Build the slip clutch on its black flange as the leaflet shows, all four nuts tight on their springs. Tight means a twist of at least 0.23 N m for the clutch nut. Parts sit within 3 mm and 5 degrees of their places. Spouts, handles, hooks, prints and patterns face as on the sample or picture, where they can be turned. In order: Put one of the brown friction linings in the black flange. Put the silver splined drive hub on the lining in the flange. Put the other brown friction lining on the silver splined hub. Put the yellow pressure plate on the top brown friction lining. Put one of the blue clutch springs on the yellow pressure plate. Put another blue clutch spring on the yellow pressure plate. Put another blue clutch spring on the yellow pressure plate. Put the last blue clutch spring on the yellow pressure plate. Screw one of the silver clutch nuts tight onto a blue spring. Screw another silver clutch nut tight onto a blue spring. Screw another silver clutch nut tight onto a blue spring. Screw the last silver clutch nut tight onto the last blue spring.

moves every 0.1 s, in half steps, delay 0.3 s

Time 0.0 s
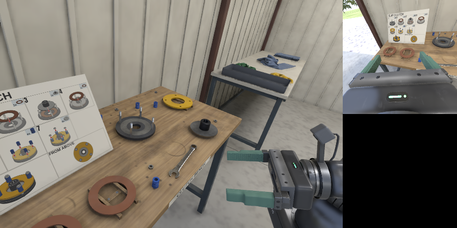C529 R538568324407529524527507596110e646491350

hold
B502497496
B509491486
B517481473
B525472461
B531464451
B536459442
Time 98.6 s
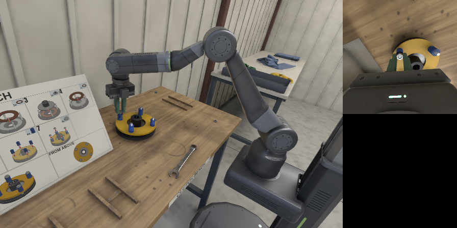C529 R459612444500600500578500562016e544523422

R502498500500550500500
R502498500500598500500
R504498501500612500500
R504498501500614500500
R504498501500614500500
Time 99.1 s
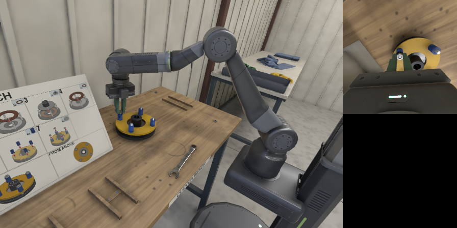C529 R459612444500600500587500550016e544523422

R504498501500614500500
R504498501500614498500
R504498501500614498500
R504498501500614500500
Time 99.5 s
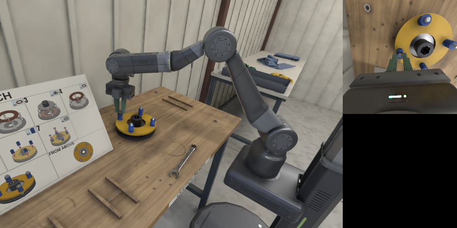C529 R459612444500600500594500466016e544523422

R504498501500616500500
R504498501500616500500
R504498501500614500500
R504498499500614500500
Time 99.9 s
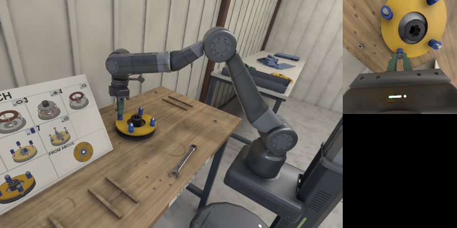C529 R459612444500600500545500411016e544523422

R504498499500614500500
R504498499498614500500
R504498499498614500500
R504498499500614500500
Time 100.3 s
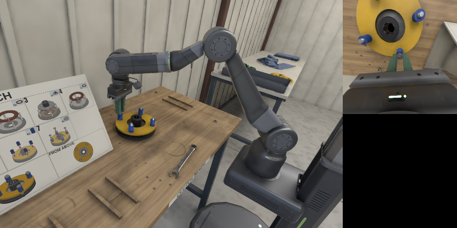C529 R459613445500600500450500413016e544523422

R504498499500614500500
R504498499500616500500
R504498499500616500500
R502498498500614500500
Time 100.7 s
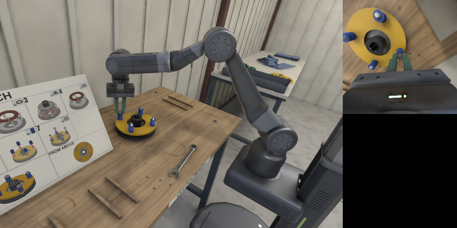C529 R459613445500600500402500482016e544523422

R502498498500614500500
R502498498500614500500
R502498498500606500510
R502498498500566500509
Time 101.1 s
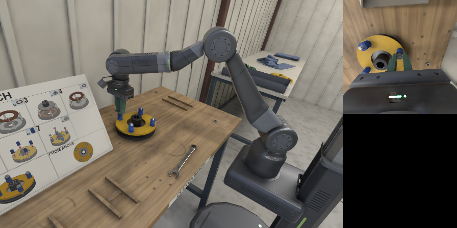C529 R459613445500600500417500555016e544523422

hold
R502498500500504500500
R502498500500492500500
R504498501500450500500
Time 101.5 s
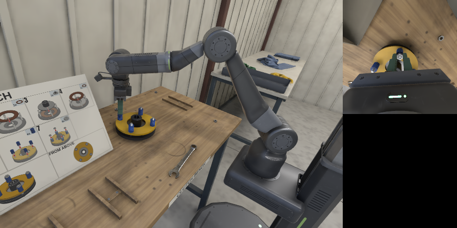C529 R459613445500600500484500599016e544524422

R504498501500408502500
R502498500500390502500
R502498500500386500500
R502498500500386500500
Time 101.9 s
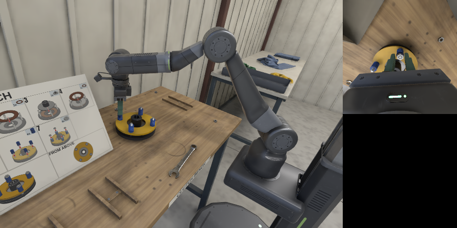C529 R459613444500600500478500598025e544524422

R502498500500386500500
R504496503500386500500
R504498501500386500500
R502498500500386500500
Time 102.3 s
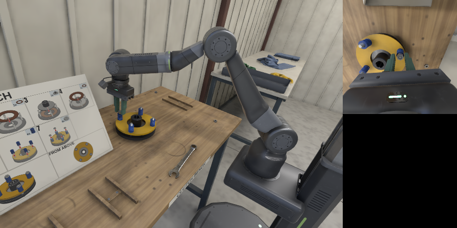C529 R459613444500600500408500540025e544523422

R502498500500384500500
R502498500500384500500
R504498501500386500500
R502498500500386500500
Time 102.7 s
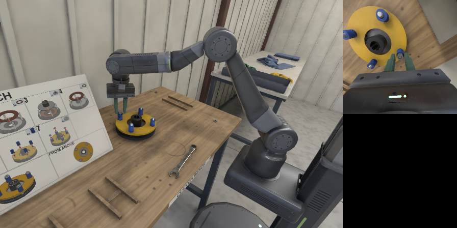C529 R459613444500600500410500456025e544523422

R502498500500386500500
R502498500500386500500
R504498501500386500500
R504498501500386500500
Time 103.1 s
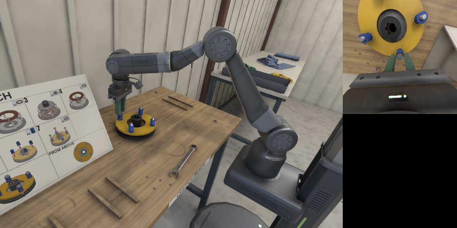C529 R459613444500600500477500403025e544523422

R502498500500386500500
R502498500500386500500
R504498501500386500500
R504498501500384500500
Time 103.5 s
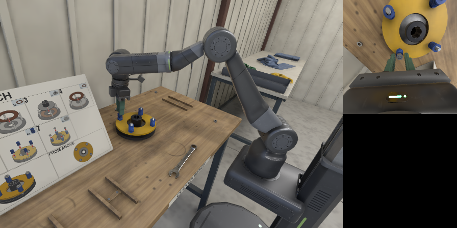C529 R459613444500600500559500419025e544523422

R502498500500384502500
R502498500500386502500
R504496501500394500475
R502498500500434500500
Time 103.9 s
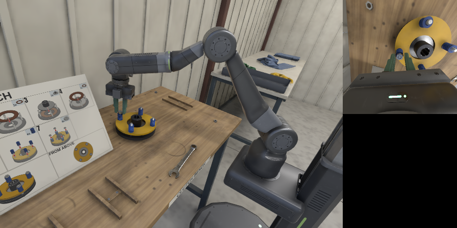C529 R459613444500600500600500494025e544523422

R502498500500478500500
hold
hold
hold
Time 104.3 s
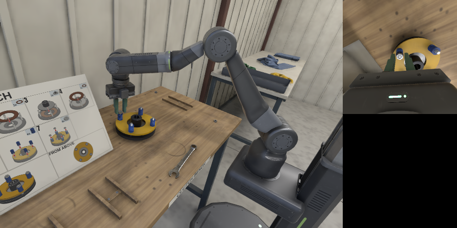C529 R459613444500600500579500561024e544523422

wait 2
R502498500500548500500
R502498500500596500500
R502498500500612500500
R504498501500614500500
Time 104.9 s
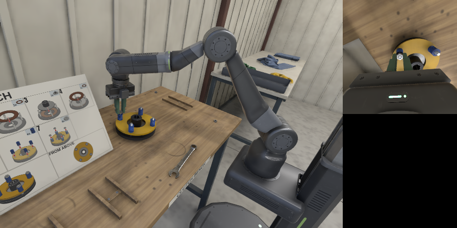C529 R459613444500600500582500558016e544523422

R504498501500614500500
R504498501500614500500
R504498501500616500500
R504498501500616500500
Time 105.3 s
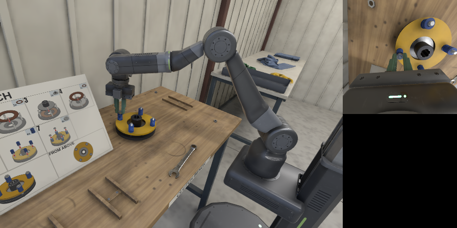C529 R459613444500600500597500477016e544523422

R504498501500614500500
R504498501500614500500
R504498501500614500500
R504498501500614500500
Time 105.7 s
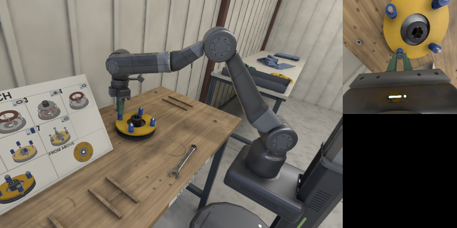C529 R459613444500600500554500416016e544523422

R504498499498614500500
R504498499498614500500
R504498499500614500500
R504498499500616500500
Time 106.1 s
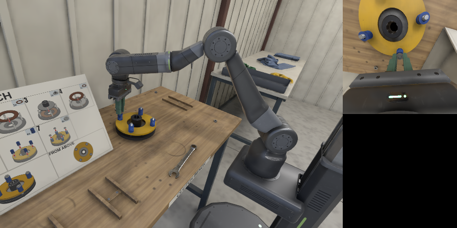C529 R459613445500600500460500408016e544523422

R504498499498616500500
R504498499498614500500
R504498499500614500500
R504498499500614500500
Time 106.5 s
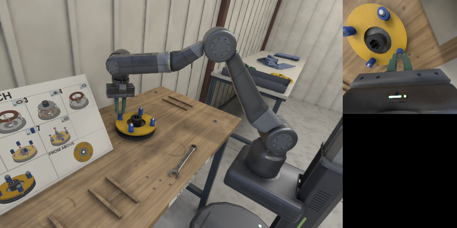C529 R459613445500600500404500472016e544523422

R502498498500614500500
R502498498500614500500
R502498498500614500500
R502498498500606500510
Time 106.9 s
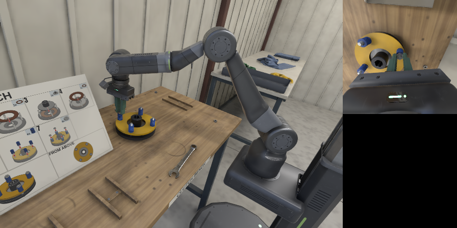C529 R459613445500600500417500555016e544523422

R502498498500566500509
R502498500500524500500
hold
R504498501500492500500
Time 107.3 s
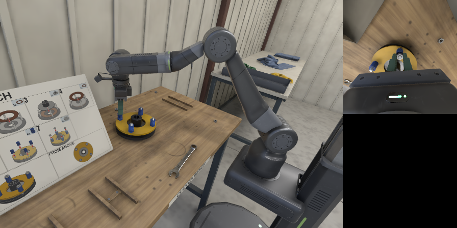C529 R459613445500600500475500597016e544524422

R504498501500450500500
R502498500500408500500
R502498500498390500500
R502498500498386500500
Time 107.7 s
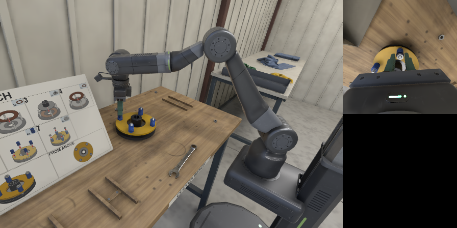C529 R459613444500600500479500598025e544524422

R504498501500384502500
R504498501500384502500
R502496500500386500500
R502498500500386500500
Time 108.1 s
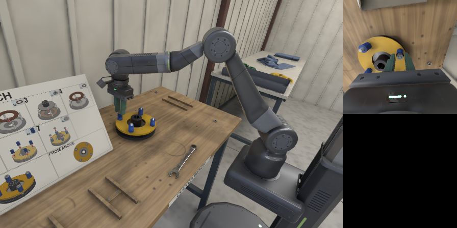C529 R459613444500600500419501559025e543524422

R502498500500386500500
R504498501500386500500
R502498500500386500500
R502498500500386500500
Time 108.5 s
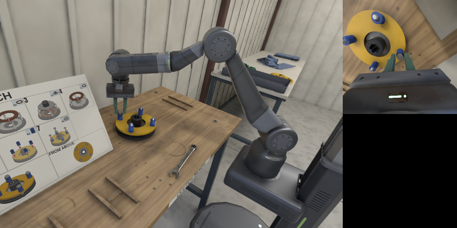C529 R459613444500600500406500466025e544524422

R502498500500386500500
R504498501500386500500
R504498501500386500500
R502498500500384500500
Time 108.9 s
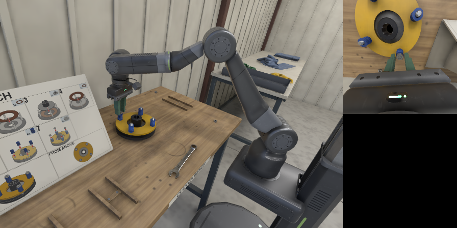C529 R459613444500600500466500406025e544524422

R502498500500384500500
R502498500500386500500
R504498501500386500500
R504498501500386500500
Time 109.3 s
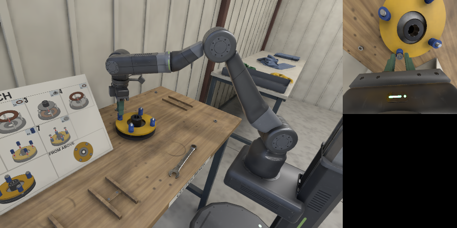C529 R459613444500600500541500409025e544524422

R502498500498386500500
R502498500498386502500
R504498501500386502500
R504496501500394500475
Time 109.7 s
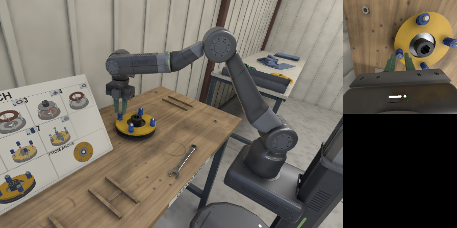C529 R459613444500600500599500483025e544524422

R502498500500434500500
R502500500500476500500
hold
hold
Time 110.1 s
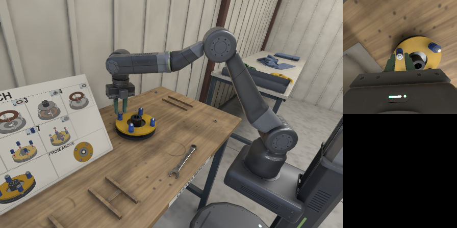C529 R459613444500600500581500558023e544524422

hold
R502498500500550500500
R502498500500598500500
R502498500500612500500
R504498501500614500500
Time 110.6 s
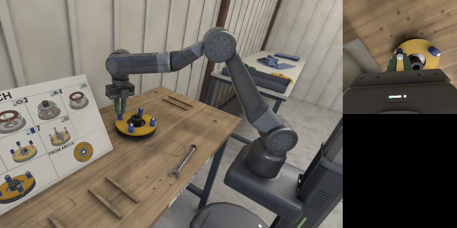C529 R459613444500600500578500562016e543524422

R504498501500614500500
R504498501500614500500
R504498501500614500500
R504498501500614500500
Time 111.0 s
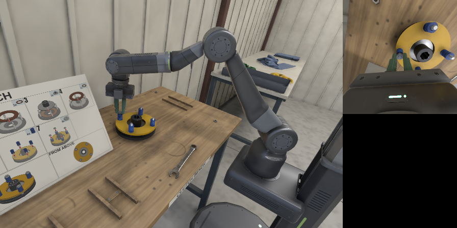C529 R459613444500600499599500487016e544524422

R504498501500616498500
R504498501500616498500
R504498501500614500500
R504498501500614500500
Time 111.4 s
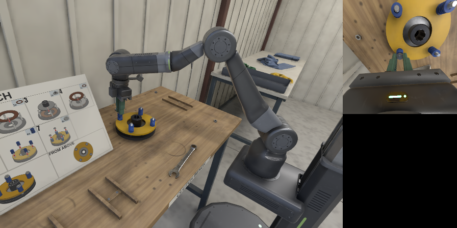C529 R459613444499600500554500416016e544523422

R504498499500614500500
R504498499500614500500
R504498499500614500500
R504498499500614500500
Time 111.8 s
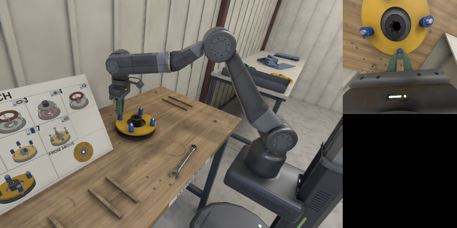C529 R459613445500600500470500405016e544524422

R504498499500614500500
R504498499500616500500
R504498499498616500500
R504498499500614500500
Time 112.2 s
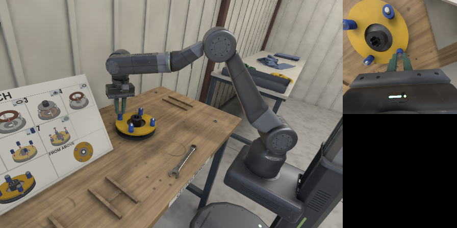C529 R459613445500600500413500451016e544523422

R502498498500614500500
R502498498500614500500
R502498498500614500500
R502498498500606500510
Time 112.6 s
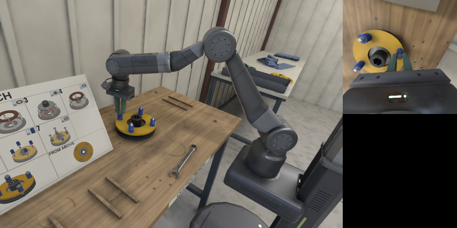C529 R459613445500600500411500546016e544523422

R502498498500566500509
hold
R502498500500504500500
hold
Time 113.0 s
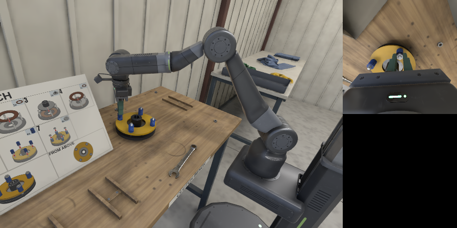C529 R459613445500600500476500597016e544524422

hold
R504498501500490500500
R504498501500450502500
R502498500500408502500
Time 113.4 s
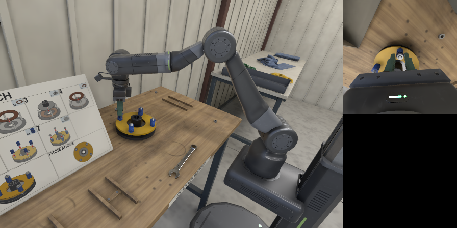C529 R459613444500600500486500599025e543524422

R502498500500390500500
R502498500500386500500
R502498500500386500500
R502498500500386500500
